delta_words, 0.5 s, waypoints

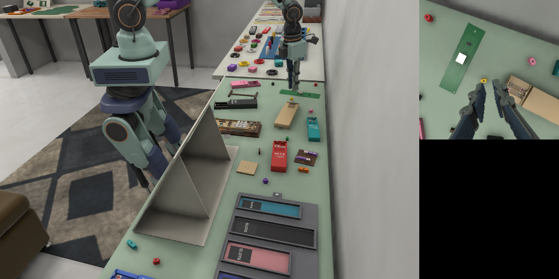R 305 511 1116, 11 99 2, 30 -2 -96, 17. Base. Camera 588, -3 56 83, 100 6 0

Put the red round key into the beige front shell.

R right 136 down 14 away 140 tipaway 2 cw 9 tipright 5 B500500500
